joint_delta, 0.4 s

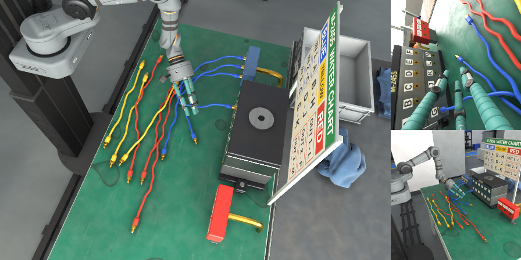R joints -48 38 64 116 80 -64 -131, 615 -20 79, 50 -65 -58, -86 -29 -42, 33. Torso joints 832. Base. Camera 717 -647 1081, -6 48 -88, 97 23 6

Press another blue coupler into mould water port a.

R504486536451573506484500 B500500500
